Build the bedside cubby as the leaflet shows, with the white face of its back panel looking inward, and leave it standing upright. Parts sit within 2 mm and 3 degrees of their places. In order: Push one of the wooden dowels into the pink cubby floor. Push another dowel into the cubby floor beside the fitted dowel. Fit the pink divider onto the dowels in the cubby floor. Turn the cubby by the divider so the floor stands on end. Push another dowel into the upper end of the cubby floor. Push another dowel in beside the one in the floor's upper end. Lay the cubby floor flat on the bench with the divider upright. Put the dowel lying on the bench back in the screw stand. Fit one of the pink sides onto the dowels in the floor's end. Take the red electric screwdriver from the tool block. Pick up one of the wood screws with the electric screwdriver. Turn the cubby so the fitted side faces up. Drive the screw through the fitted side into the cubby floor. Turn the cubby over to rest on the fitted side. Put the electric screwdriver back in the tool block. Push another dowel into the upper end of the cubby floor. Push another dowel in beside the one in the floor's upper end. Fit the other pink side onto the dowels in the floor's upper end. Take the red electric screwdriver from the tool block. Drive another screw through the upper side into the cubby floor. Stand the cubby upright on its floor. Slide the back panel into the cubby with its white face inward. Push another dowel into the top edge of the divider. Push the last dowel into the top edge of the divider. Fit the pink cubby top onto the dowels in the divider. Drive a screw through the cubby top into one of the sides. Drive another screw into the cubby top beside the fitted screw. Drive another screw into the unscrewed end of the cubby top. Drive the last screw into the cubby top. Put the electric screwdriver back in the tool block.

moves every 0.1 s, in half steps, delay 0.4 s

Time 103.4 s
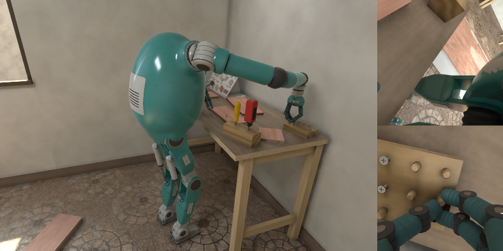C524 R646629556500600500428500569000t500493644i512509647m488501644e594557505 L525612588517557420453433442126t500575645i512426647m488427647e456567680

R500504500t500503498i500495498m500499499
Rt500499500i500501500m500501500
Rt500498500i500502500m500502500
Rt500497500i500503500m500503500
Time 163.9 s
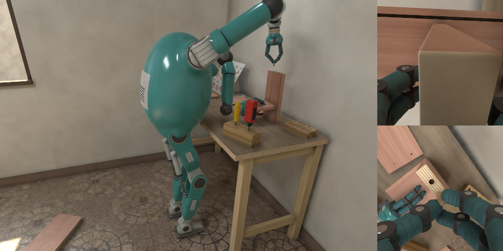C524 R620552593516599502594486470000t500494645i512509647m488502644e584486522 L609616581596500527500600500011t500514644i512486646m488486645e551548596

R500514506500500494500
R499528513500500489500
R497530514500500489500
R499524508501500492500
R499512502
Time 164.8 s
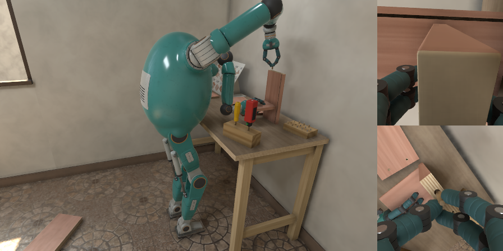C524 R620558595523597503593479470000t500494645i512509647m488502644e584486523 L609616581596500527500600500011t500514644i512486646m488486645e551548596

R502500501497500507500
R504500501495500513500
R503502503498500510500
hold
hold
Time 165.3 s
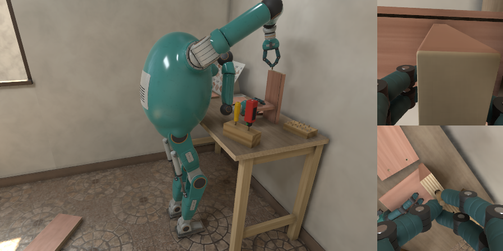C524 R620558595520598502594482470000t500494645i512509647m488502644e584487524 L609616581596500527500600500011t500514644i512486646m488486645e551548596

hold
hold
hold
R501502498
R503506499t500511495i500483492
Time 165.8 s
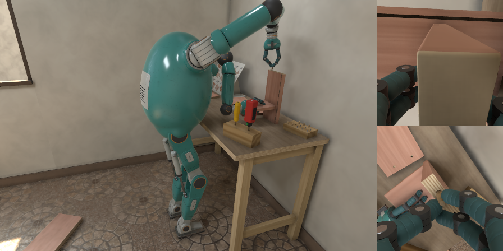C524 R620558596517599501594484470000t500494645i512509647m488502644e585488525 L609616581596500527500600500011t500514644i512486646m488486645e551548596

R502510501
R500510500
R500510500
R500508500
R500508500
hold
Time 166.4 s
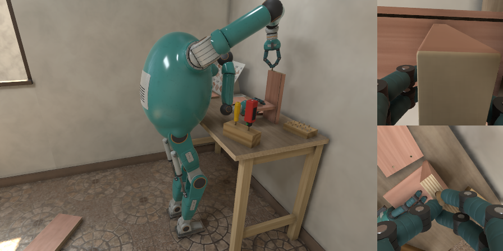C524 R621560595517599501594484470000t500494645i512509647m488502644e585489525 L609616581596500527500600500011t500514644i512486646m488486645e551548596

hold
hold
L501502503500500500500
hold
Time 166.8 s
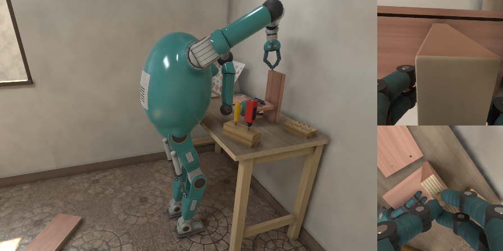C524 R621560595517598502594484470000t500494645i512509647m488502644e586489524 L609616581596500527500600500011t500513644i512486646m488486645e550548596

hold
R502500501
hold
hold
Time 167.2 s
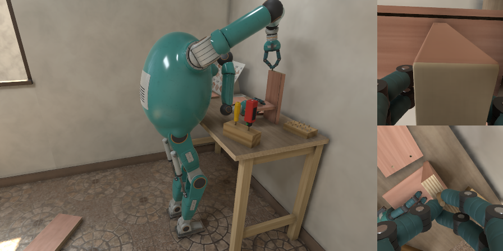C524 R621560595517598502594484470000t500494645i512509647m488502644e586489524 L609616581596499527501600500011t500513644i512485646m488486645e550548596

hold
hold
R502500501
hold
hold
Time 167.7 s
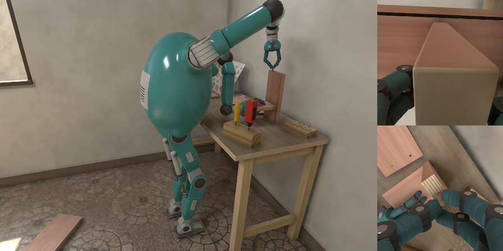C524 R621560595517599501594484470000t500494645i512509647m488502644e586489524 L609616581596499527501600500011t500513644i512486646m488486645e550548596

hold
Rt500508496i500486493m500496498
Rt500503499i500495498m500499500
Rt500499500i500501500m500501500
Rt500498500i500502500m500502500
Rt500497500i500503500m500503500
R500502500t500496500i500504500m500504500
Rt500493500i500505500m500508501
Ri500502500m500509502
hold
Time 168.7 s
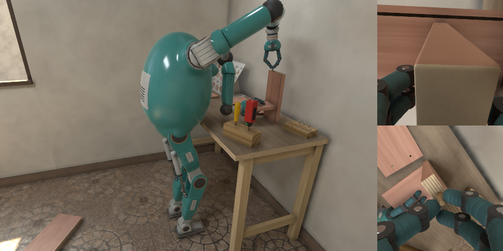C524 R621560595517599501594484470001t500490645i512512647m488504644e586489524 L609616581596499527501600500011t500514644i512486646m488486645e551548596

Rm500505501
Rm500503501
hold
hold
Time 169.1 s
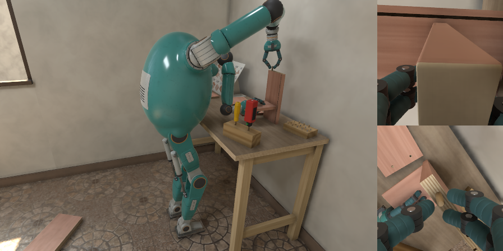C524 R621560595517599501594484470012t500484645i512515647m488512646e586489524 L609616581596499527501600500011t500514644i512486646m488486645e551548596

R500486504499500502500
R502474507500500506500
R510480506500500511500
R518492503498500516500
R518498503498500516500
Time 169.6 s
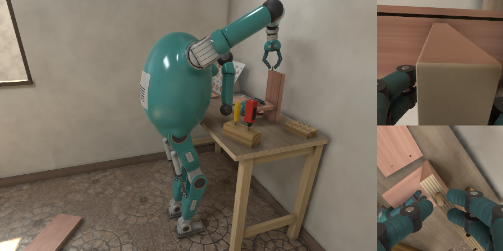C524 R621559595516599501594485470014t500484645i512515647m488515647e585489525 L609616581596499527501600500011t500514644i512486646m488486645e550548596

R516500504499500513500
R510506502499502508500
R504514500
R500518500
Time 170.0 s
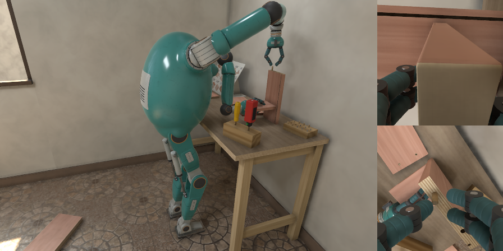C524 R624556596506600500595494470014t500484645i512515647m488515647e587493529 L609616581596499527501600500011t500514644i512486646m488486645e550548596

R500518500
R503522499
R503520497t500501500
R503518499
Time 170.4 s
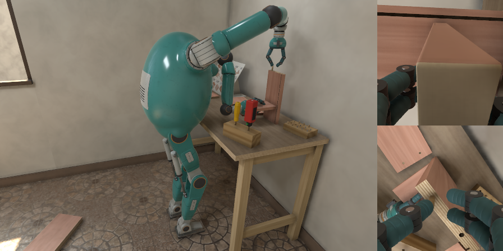C524 R624559597502600500595498469014t500483645i512515647m488515647e587495530 L609616581596499527501600500011t500513644i512486646m488486645e550548596

R503516499t500502500
R503518499
R503518499
R502518501t500503500
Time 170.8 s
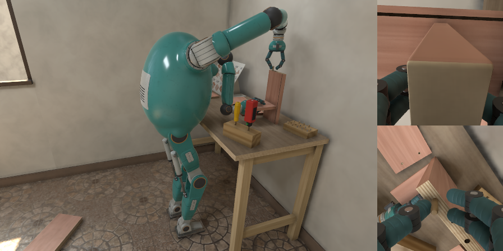C524 R625562596502600500595498469015t500482646i512515647m488515647e588497530 L609616581596499527501600500011t500513644i512486646m488486645e551548596

R501518503t500504499
hold
Rm500500502
Rt500504499
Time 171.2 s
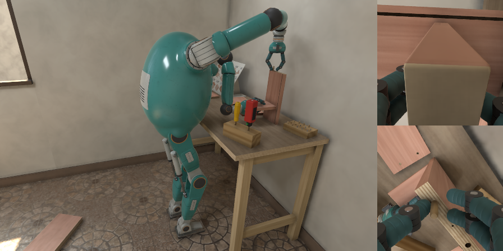C524 R625563596503600500595497469015t500482646i512515647m488515645e589498530 L609616581596499527501600500011t500513644i512485646m488486645e550548596

R500522504
R500526504m500500503
R500532504t500504498e502506501
R502536505e504508501
Rt500505498
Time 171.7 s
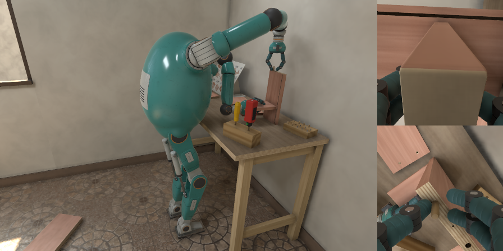C524 R625563596503600499595497469015t500483646i512515647m488515645e589498530 L609615581596499526501600500011t500513644i512485646m488486646e550548596

R500536504m500501504
Rt500505498i500496499m500501502
Rt500509497i500493497m500497500
Rt500513495i500490496m500494499
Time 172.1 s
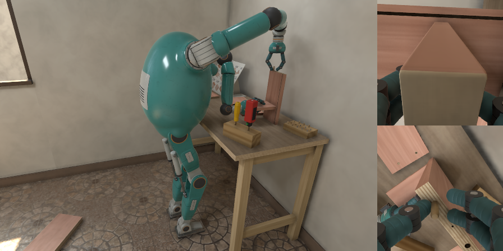C524 R625564596504600499595496469015t500482646i512515647m488514645e588497531 L609616581596499527501600500011t500513644i512485646m488485646e550548596

R500528504t500515494i500491496m500491499
R502520505
R503506503502500501500
R501490503
R502478501
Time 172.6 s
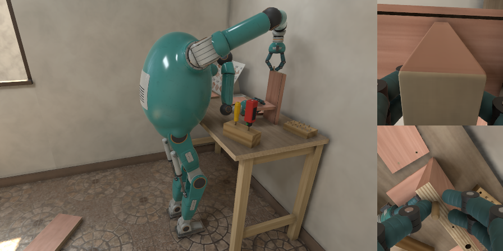C524 R625564596503600499595497470007t500486644i512507644m488513643e588497531 L609615581596499527501600500011t500513644i512485646m488485646e551548596

R502470501t500506497i500497499m500501500
R503482499t500491504i500511504m500508504
R503494499t500489505i500514505
Rt500489505i500510503
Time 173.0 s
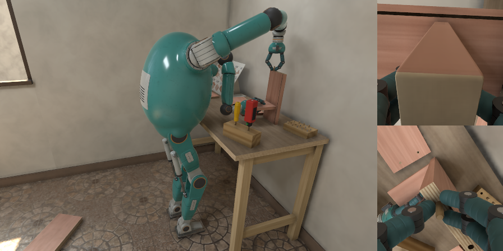C524 R624563596503600499595497470000t500490642i512506643m488507643e588496530 L609615581596499526501600500011t500513644i512485646m488485646e551548596

Ri500503501
R500500500t500500499m500501500 L500498500500500500500
Rt500503499
Rt500503499
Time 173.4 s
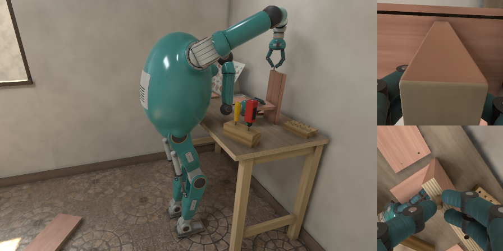C524 R625559596503600500595497470013t500484646i512514647m488514647e588495530 L609616581596499526501600500011t500513644i512486646m488486646e551548596

hold
hold
hold
R501492498498500499500
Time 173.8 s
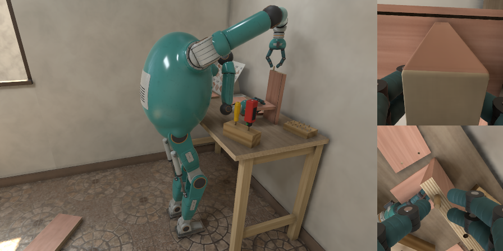C524 R625559596503600500595497470015t500483646i512516647m488515647e588495530 L609615581597499526501600500011t500514644i512486646m488486646e551547596

R501480498
R499484497
R498498499
hold
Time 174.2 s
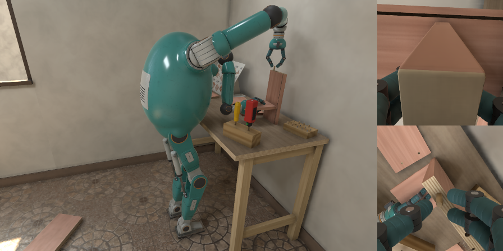C524 R625558596503600500595497470015t500483646i512515647m488515647e587495530 L609615581597499526501600500011t500514644i512486646m488486646e551547596

hold
hold
hold
R500504500
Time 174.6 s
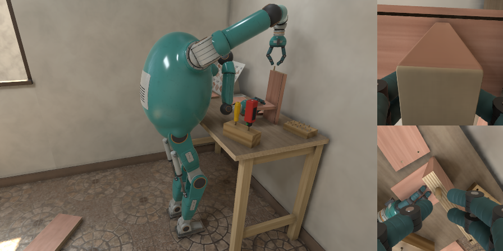C524 R625555596504600499595496470015t500483646i512515647m488515647e587494530 L609615581596499526501600500011t500514644i512486646m488486646e551547596

R500506500
hold
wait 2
R509502499499500502500
R516500498500500506500
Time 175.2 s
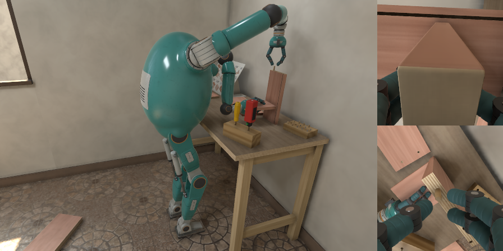C524 R625556596504600499595496470015t500483646i512515647m488515647e587494530 L609615581596499526501600500011t500514644i512486646m488486646e551547596

R520500499500500506500
R517502500500500506500
R509508499
R503514499
R500518500
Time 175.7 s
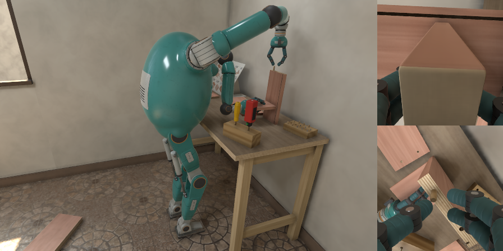C524 R628556595501600499595499470015t500483646i512515647m488515647e587496532 L609615581596499526501600500011t500514644i512486646m488486646e551547596

R500524500
R503528499
R503532499
R503536497
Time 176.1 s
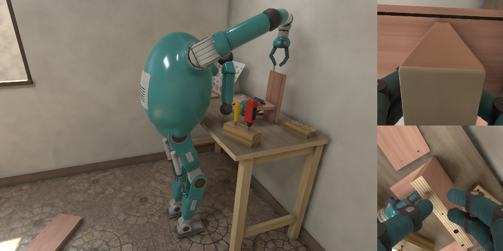C524 R629557595499600499595501470014t500484645i512515647m488515647e588498533 L609615581596499526501600500011t500514644i512486646m488486646e551547596

R503540497t500496503
R504542495t500494503
R506544496t500493504
R507542494t500491505
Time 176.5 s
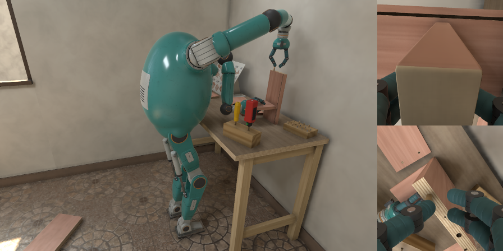C524 R628559596498600500595502470011t500487643i512515647m488515647e589499533 L609615581596499526501600500011t500514644i512486646m488486646e551547596

Rt500490506
R507538494t500488507
Rt500487507
Rt500486507
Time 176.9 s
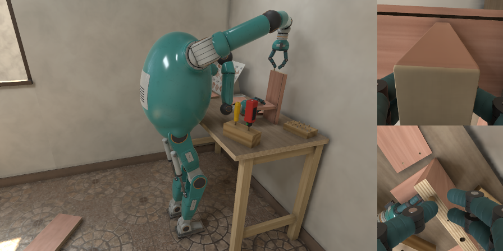C524 R628561596498600501595502470009t500489642i512515647m488515647e589500532 L609615581596499526501600500011t500513644i512486646m488486646e551547596

R506540496t500486507
R506544496t500485507
hold
Rt500485507
Rt500485506
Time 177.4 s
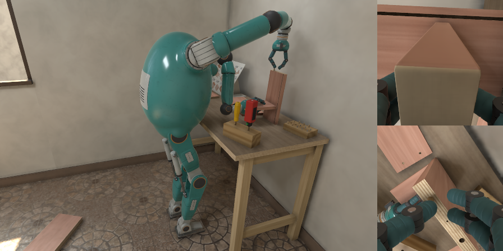C524 R628561596498600501595502470011t500488643i512515647m488515647e589500532 L609615581596499526501600500011t500513644i512486646m488486646e551548596

Rt500485506
Rt500485506
R504542500
R504520500
R504496500497502497500t500486505e496488500 L502500501
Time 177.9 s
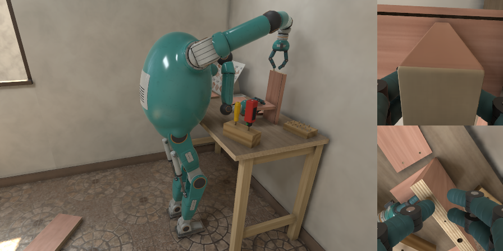C524 R628561595497600501595503470013t500485645i512515647m488515647e589500532 L609615581596499526501600500011t500514644i512486646m488486646e551548596

R508480495501504498500e493482497
R517470485503506499500t500494501e495486492
R536494462504510501500t500508497e505504481
R555544442502516505500t500512496
R558570432502518505500t500510496
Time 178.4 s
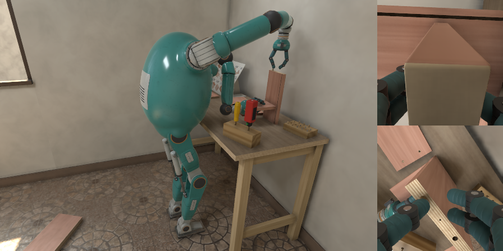C524 R629559595497600500595503469024t500474650i512515647m488515647e589499532 L609616581596499526501600500011t500513644i512486646m488486646e551548596

R553578430502518505500
R540586430500518504500t500502499
R529590430500516504500e517538455
R520592433499516502500
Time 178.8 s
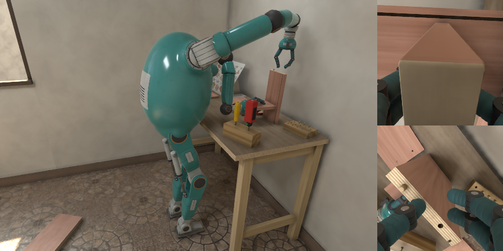C524 R638561586495600503592505460018t500480647i512515647m488515647e592503526 L609615581596499526501600500011t500514644i512486646m488486646e551547596

R512594434497516501500
R503598437498516499500
R496598438497516497500
R490596438495514496500e502522456
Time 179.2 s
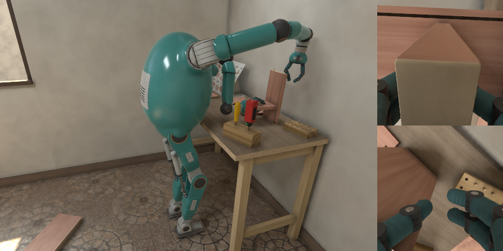C524 R646579570493600504586508449015t500483646i512515647m488515647e596511515 L609615581596499526501600500011t500514644i512486646m488486646e551547596

R485594443495514496500e499518463
R483584450496512494500
R484572457496510494500
R487556467497508497500
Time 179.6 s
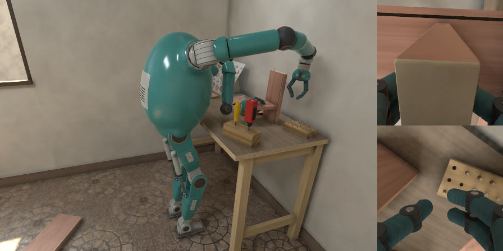C524 R646600556495600503579506439015t500483646i512515647m488515647e597517504 L609615581596499526501600500011t500514644i512486646m488486646e551547596

R490544477499506497500
R495524485
R498510495
hold
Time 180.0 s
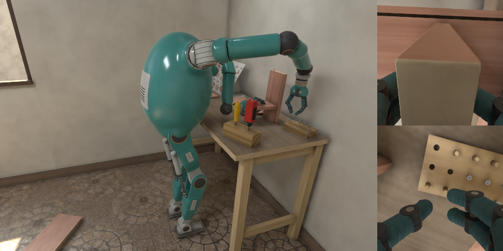C524 R642617545499600500573501432015t500483646i512515647m488515647e597521498 L609615581596499526501600500011t500514644i512486646m488486646e551547596

hold
hold
hold
hold
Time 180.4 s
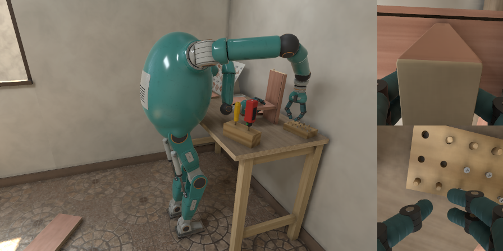C524 R642620543500600500572500431015t500483646i512515647m488515647e597522497 L609615581596499526501600500011t500514644i512486646m488486646e551547596

R500500500
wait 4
R500524500498500499500
R500544500
R500546500
R502532501
